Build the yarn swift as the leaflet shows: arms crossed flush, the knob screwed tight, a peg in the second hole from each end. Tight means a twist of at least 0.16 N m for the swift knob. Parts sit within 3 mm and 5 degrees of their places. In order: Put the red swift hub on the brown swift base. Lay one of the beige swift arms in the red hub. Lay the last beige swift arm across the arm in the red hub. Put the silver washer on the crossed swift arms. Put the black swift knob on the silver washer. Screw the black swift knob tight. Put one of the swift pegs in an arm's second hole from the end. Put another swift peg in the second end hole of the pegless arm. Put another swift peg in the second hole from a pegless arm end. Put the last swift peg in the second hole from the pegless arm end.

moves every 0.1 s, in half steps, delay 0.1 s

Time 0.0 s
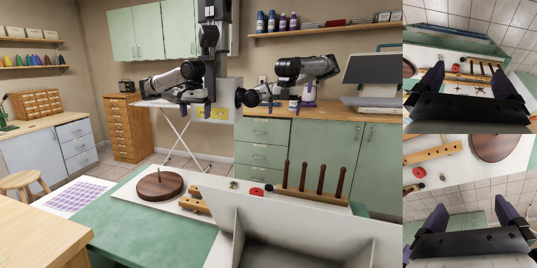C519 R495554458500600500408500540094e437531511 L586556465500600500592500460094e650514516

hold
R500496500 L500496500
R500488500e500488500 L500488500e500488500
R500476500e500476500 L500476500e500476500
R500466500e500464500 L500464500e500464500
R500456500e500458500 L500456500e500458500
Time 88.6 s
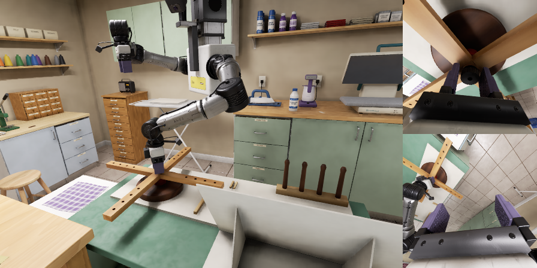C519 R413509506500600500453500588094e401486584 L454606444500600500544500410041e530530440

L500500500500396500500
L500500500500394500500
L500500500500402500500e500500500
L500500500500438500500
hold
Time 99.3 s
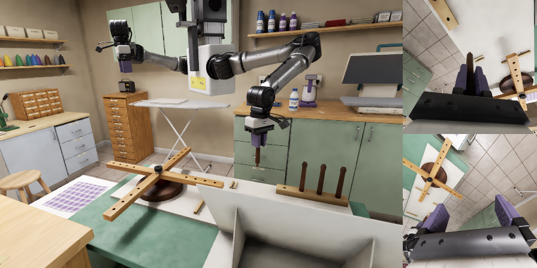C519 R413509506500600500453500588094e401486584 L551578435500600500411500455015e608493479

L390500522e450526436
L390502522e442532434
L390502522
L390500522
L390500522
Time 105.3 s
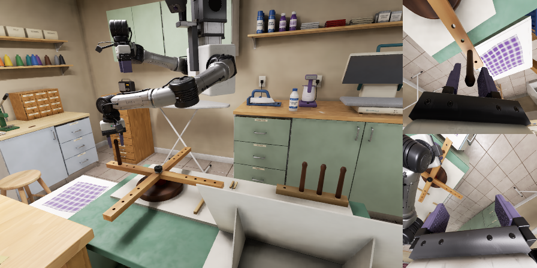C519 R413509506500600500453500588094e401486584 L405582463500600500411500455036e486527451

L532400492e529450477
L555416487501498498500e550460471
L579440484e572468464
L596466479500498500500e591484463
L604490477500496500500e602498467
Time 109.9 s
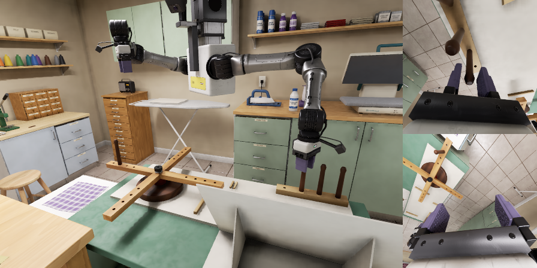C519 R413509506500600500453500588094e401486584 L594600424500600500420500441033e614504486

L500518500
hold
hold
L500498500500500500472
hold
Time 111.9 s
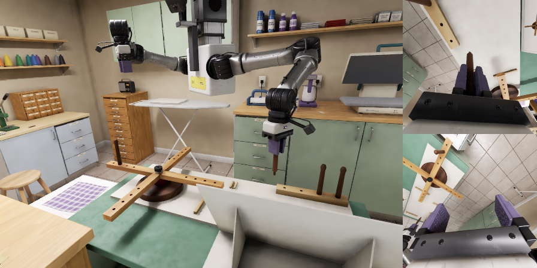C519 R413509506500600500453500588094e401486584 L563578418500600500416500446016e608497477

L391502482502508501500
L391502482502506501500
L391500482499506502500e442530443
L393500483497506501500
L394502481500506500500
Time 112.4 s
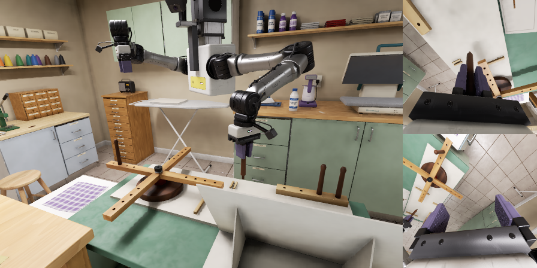C519 R413509506500600500453500588094e401486584 L534579413500600501413500451016e593503461

L392502480500508500500
L390500481499508502500
L393500483500506500500
L394502481500506500500
L392500480498506499500
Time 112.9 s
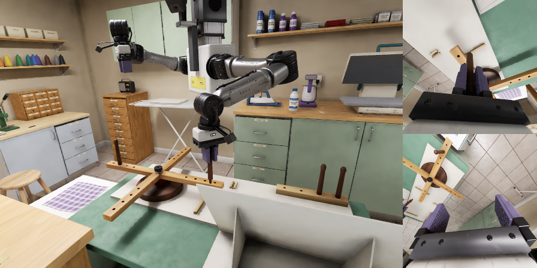C519 R413509506500600500453500588094e401486584 L505579408500600501410500457016e573510447

L391500482498506499500
L391500482499508502500
L391502482499508502500e401514480
L391500482499506502500
L391498482500506500500
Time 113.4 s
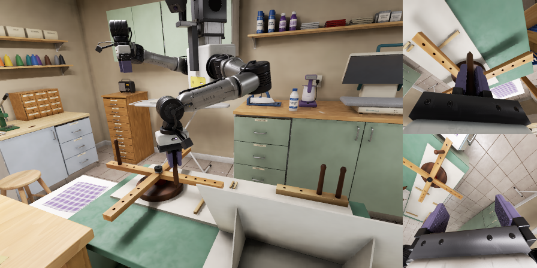C519 R413509506500600500453500588094e401486584 L476579403500600500407500463016e547516439

L394502481500506500500
L392502480497508501500
L394502481497508501500
L400506482498506499500
L413512484500504500500
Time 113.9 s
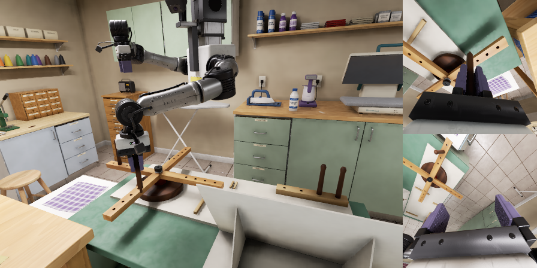C519 R413509506500600500453500588094e401486584 L447579397500600500405500469016e516520440

L444518490499504502500
L477524496
L497518496498500499500
hold
hold
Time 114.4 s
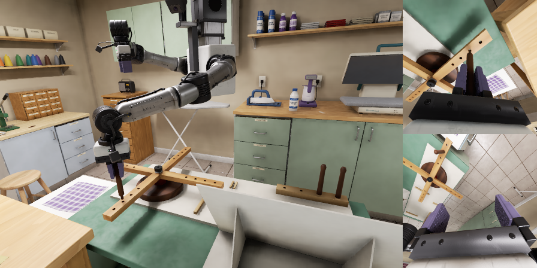C519 R413509506500600500453500588094e401486584 L434584395500600500404500471016e497524445

hold
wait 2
L500502500
L501504498
L501506498
L501508498
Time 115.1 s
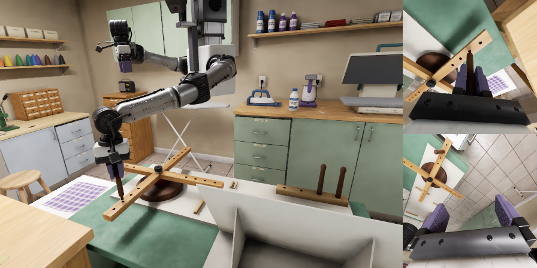C519 R413509506500600500453500588094e401486584 L434584395500600500404500471016e497524446

L500510500
L499510502
L499508502
L500508500
L500510500
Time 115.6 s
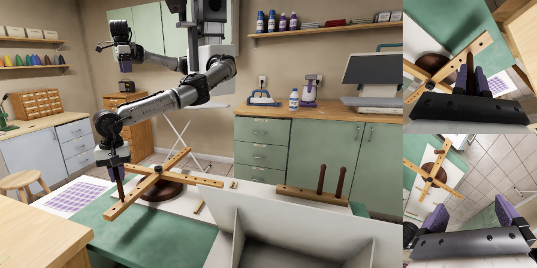C519 R413509506500600500453500588094e401486584 L434586395500600500404500471016e496525446

L500510500
L500510500
L500510500
L500510500
L497510501
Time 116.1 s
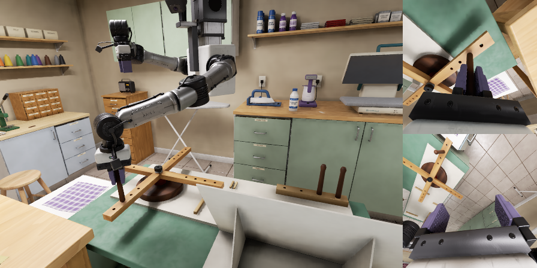C519 R413509506500600500453500588094e401486584 L434589395500600500404500471016e496527447

L497508501
hold
hold
hold
L500500500500500500520
hold
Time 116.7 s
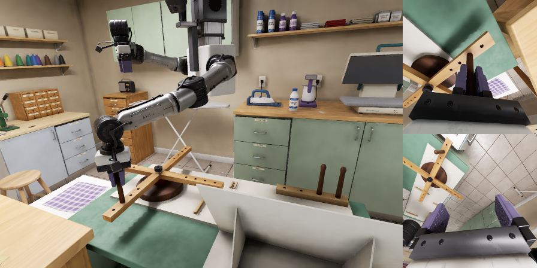C519 R413509506500600500453500588094e401486584 L434591395500600500404500471016e495527447

hold
hold
hold
hold
L500488500
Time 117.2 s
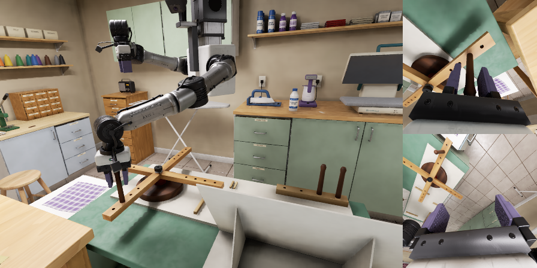C519 R413509506500600500453500588094e401486584 L434591395500600500404500471036e495527447

L500466500e509476491
L501442498
L501422498
L500424500
L500440500
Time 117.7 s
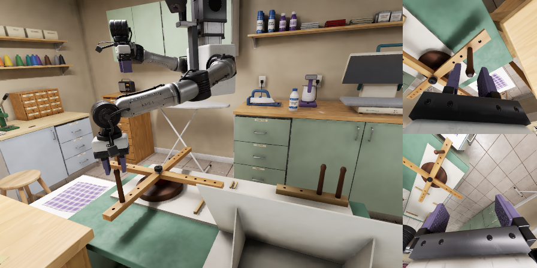C519 R413509506500600500453500588094e401486584 L434577395500600500404500471036e498521445

L499464502
hold
hold
hold
L500500500 B500500501
B499501509
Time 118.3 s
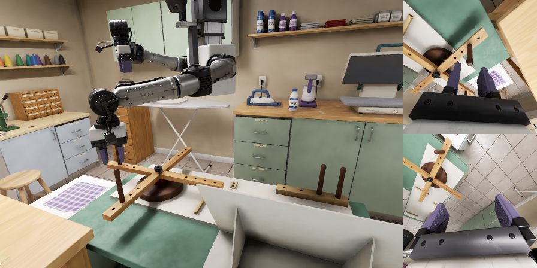C519 R413509506500600500453500588094e401486584 L434571395500600500404500471036e499517444

B497503523
B496505540
L504500497 B494507554
B493509564
B494511569
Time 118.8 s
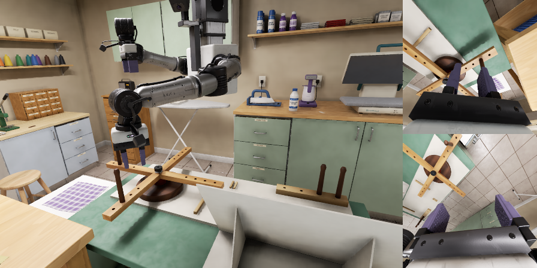C519 R424509495500600500444500583094e405486571 L457570387500600500408500461036e517517442

B494511569
B494509565
B496508557
B498507546
B498505530
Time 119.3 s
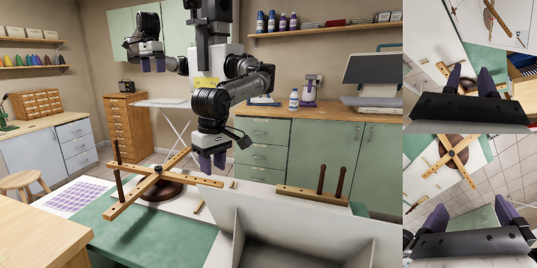C519 R455509474500600500425500567094e418486542 L514571376500600500420500440036e558517445

B499502514
hold
hold
hold
hold
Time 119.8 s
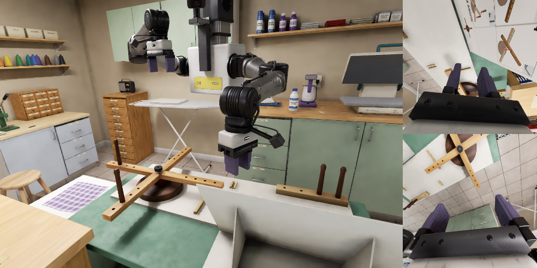C519 R462509469500600500422500562094e421486536 L526571376500600500423500436036e567517446

hold
L525504513
L552510526
L578516536500502500500
L588516544
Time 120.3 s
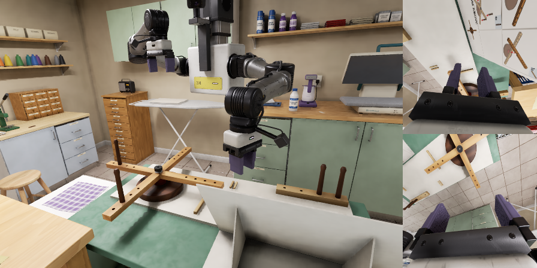C519 R462509469500600500422500562094e421486536 L531572378500600500423500436036e575518447

L598518549500502500500
L600518550
L598518549502502501500
L597518548502502501503
L597518548500502500500
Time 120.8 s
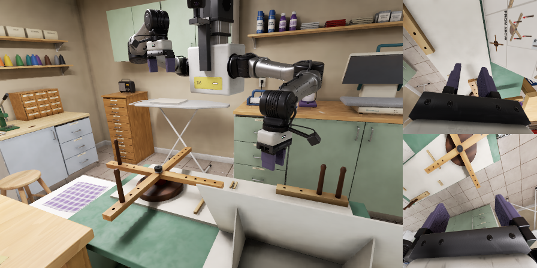C519 R463509469500600500422500562094e421486536 L556576391500600499422500437036e604518456

L597518548500502500500
L599518548
L599518548502502501500
L598518549
L597518548501502498500
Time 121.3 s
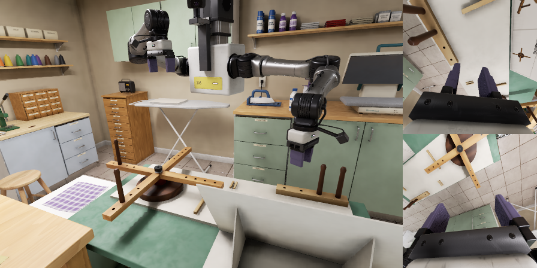C519 R463509469500600500422500562094e421486536 L583581404500600499421499439039e625514471

L595518547501502498500
Re500500500 L590520544500502500500e543480551
L569524536500502500500e532490538
L545526522
L520518509
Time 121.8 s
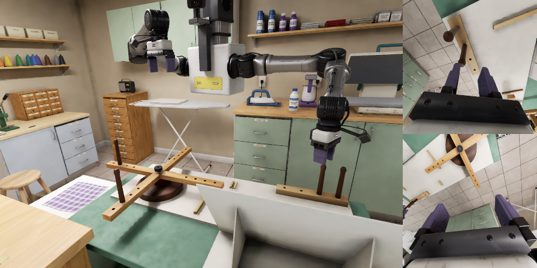C519 R463509469500600500422500562094e421486536 L606587416500600499420500440039e638508484

hold
L500500500
hold
L500504500500500500496
L498520504
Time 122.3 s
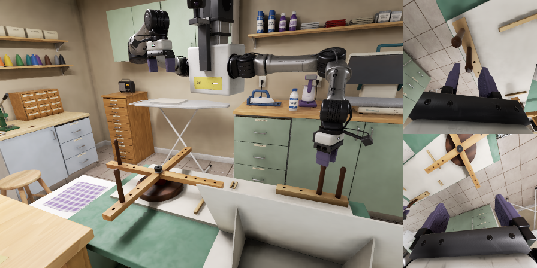C519 R463509469500600500422500562094e421486536 L609589417500600500420500440039e638508485

L496540507
L496554507
L498558504500500500493
L500548500
L500534500
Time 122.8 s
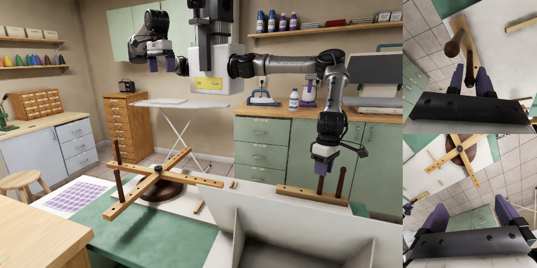C519 R463509469500600500422500562094e421486536 L608601419500600500420500440028e636510482

L500516500
hold
hold
hold
L500500500500500500472
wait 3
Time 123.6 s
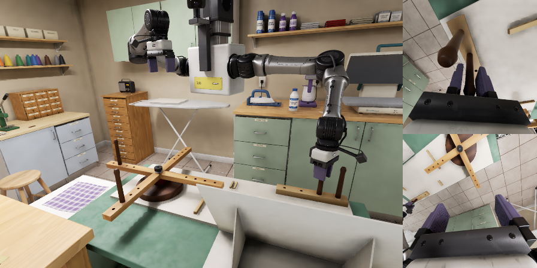C519 R463509469500600500422500562094e421486536 L608604418500600500420500440028e635511480

hold
hold
L500488500
L500464500
L497438501
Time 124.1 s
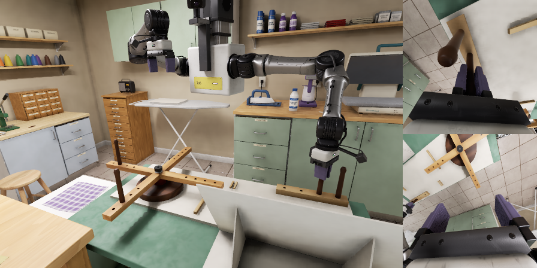C519 R462509469500600500422500562094e421486536 L608603419500600500420500440016e635511481

L490418506
L471414516
L445422529
L422442542
L411464550
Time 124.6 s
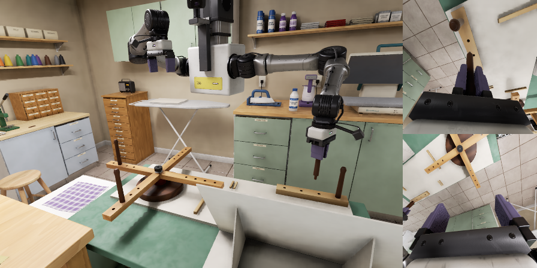C519 R463509469500600500422500562094e421486536 L602583422500600499420500440016e640506487

L405484553
L402494554
L401500555
L402502554
L402502554
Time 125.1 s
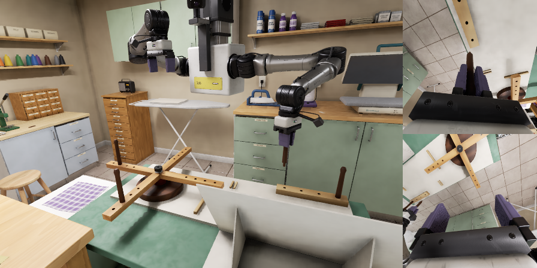C519 R463509469500600500422500562094e421486536 L577578436501600499420500440016e638507484

L402500554
L402502554
L402502554
L402500554e439526444
L402500554e427522442
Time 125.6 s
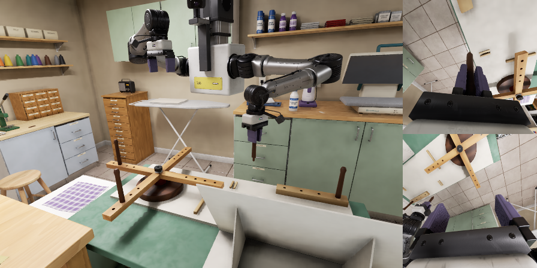C519 R463509469500600500422500562094e421486536 L550579450500600500420500440016e627514472

L403500552
L404502555
L404502555
L402502554
L402500554
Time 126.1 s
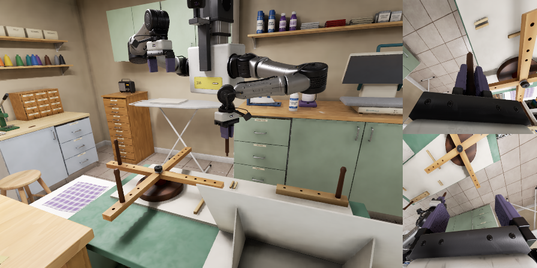C519 R463509469500600500422500562094e421486536 L524579464500600500420500440016e605521457

L402500554e384524466
L402500554e383520472
L402500554
L404502555
L402502554
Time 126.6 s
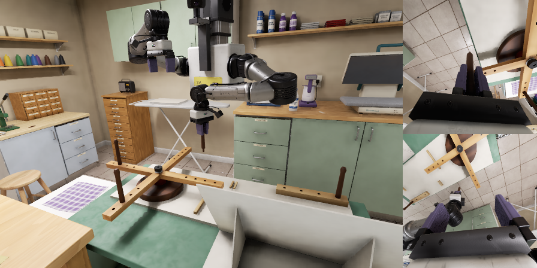C519 R463509469500600500422500562094e421486536 L498579479500600500420500440016e574528449

L406504551
L411508550
L434514537
L466522520
L489520508
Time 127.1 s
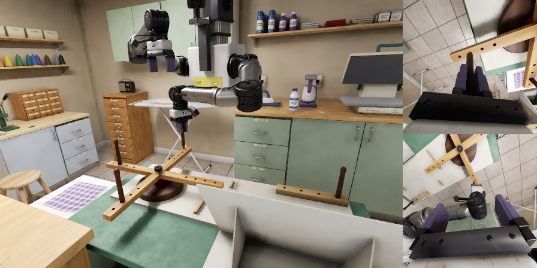C519 R462509469500600500422500562094e421486536 L474581491500600500420500440016e545534451

hold
L500502500
hold
hold
L501500498
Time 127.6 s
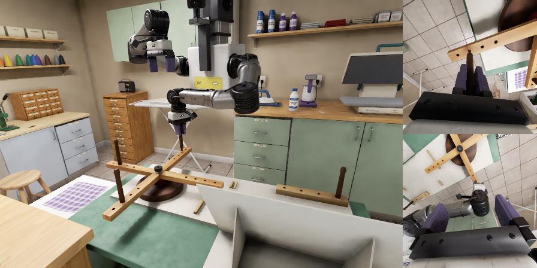C519 R463509469500600500422500562094e421486536 L473584492500600500420500440016e544535452

L502502496
L504506497
L503508499
L500510500
L500510500
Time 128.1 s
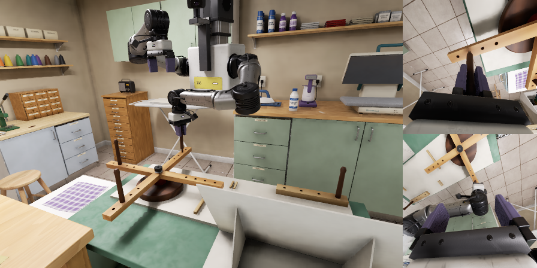C519 R463509469500600500422500562094e421486536 L474585492500600500420500440016e545536452

L500510500
L500510500
L500510500
L500510500
L498510499
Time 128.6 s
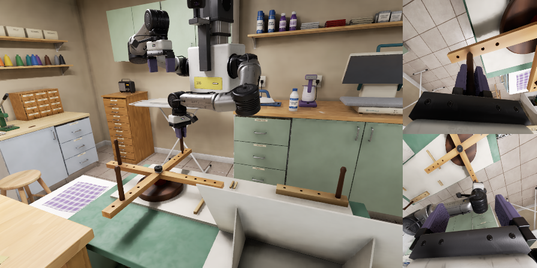C519 R463509469500600500422500562094e421486536 L474588492500600500420500440016e545537452

L498510499
L500510500
L500510500
hold
hold
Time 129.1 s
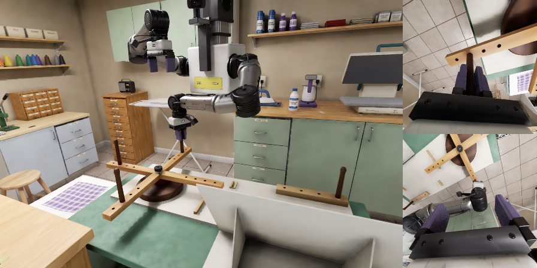C519 R463509469500600500422500562094e421486536 L474590492500600500420500440016e545539452

L500502500
hold
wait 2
L500500500500500500520
hold
hold
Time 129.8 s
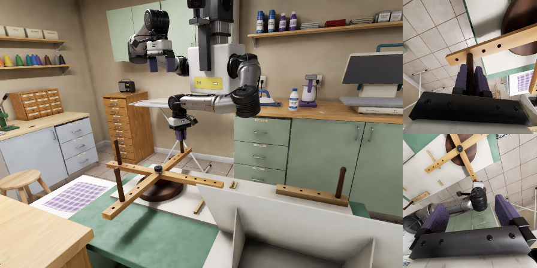C519 R463509469500600500422500562094e421486536 L474591492500600500420500440016e545539452

hold
hold
hold
L501484498e498484495
L501458498
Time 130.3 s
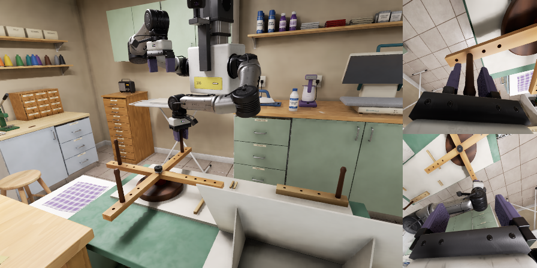C519 R463509469500600500422500562094e421486536 L474591492500600500420500440036e545539452

L507430492
L519412485
L539414471
L559430455
L575454443
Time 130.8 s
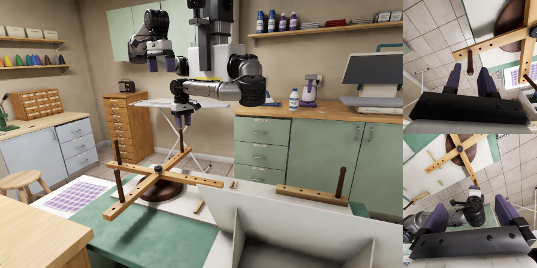C519 R462509469500600500422500562094e421486536 L480571488500600500420500440036e549529449

L583478436
L586498435
L587510436
L588514434e616484518
L587514433e610482524
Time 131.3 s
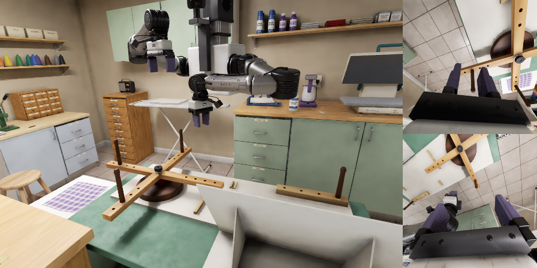C519 R463509469500600500422500562094e421486536 L502568471500600500420500440036e578523448

L588514434e602486531
L587516436e597488535
L588516439500500500503e591482538
L590514440
L592514441
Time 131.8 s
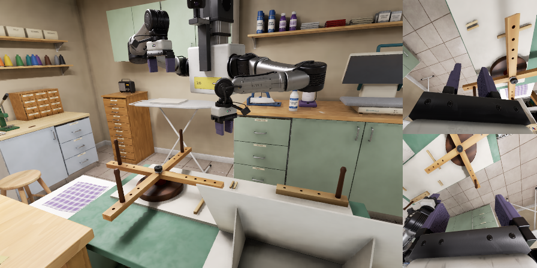C519 R462509469500600500422500562094e421486536 L526572454500600500420500440036e605519457

L594514444
L595514447
L594514449
L596514450
L599514452
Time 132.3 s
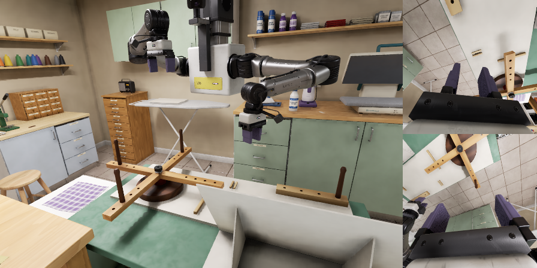C519 R463509469500600500422500562094e421486536 L551576439500600500420500440039e624514469

L600514454
L600514459
L599514461
L601514462
L603516461
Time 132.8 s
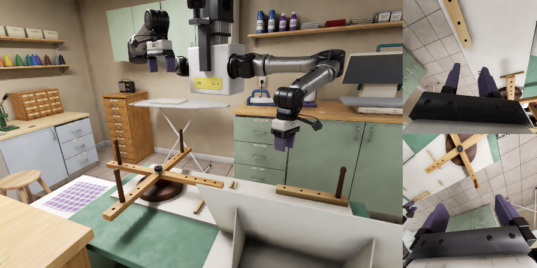C519 R463509469500600500422500562094e421486536 L578580428500600500420500440039e634509480

L603516463
L603514463
L601514462
L601514462e509504509
L600516463
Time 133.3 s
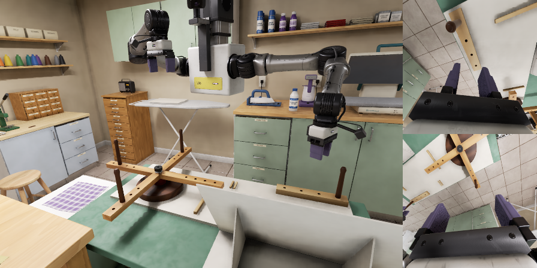C519 R463509469500600500422500562094e421486536 L606584418500600500420500440039e638506485

L583520470
L557524479
L532522488
L515512494
hold
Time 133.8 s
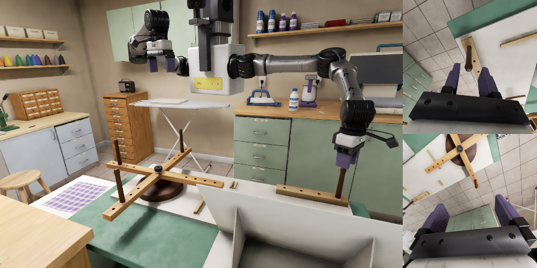C519 R463509469500600500422500562094e421486536 L623589412500600500420500440039e638508484

hold
hold
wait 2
L497500501
hold
hold
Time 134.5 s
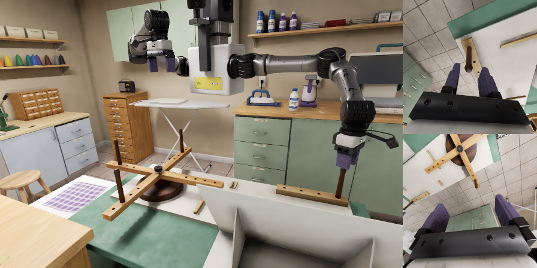C519 R463509469500600500422500562094e421486536 L622589412500600500420500440039e638508484

hold
L500520504500500500496
L499542506
L499556506
L501556503
L500548500
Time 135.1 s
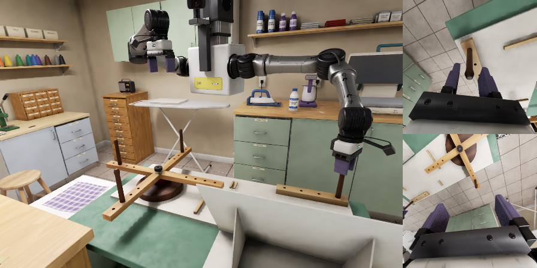C519 R462509469500600500422500562094e421486536 L622596413500600500420500440039e636510482

L500534500498500499493
L500518500
hold
hold
hold
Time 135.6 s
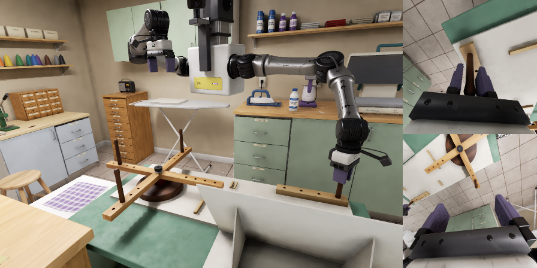C519 R463509469500600500422500562094e421486536 L622604413500600500420500440028e634512479

hold
L500500500500500500472
hold
hold
hold
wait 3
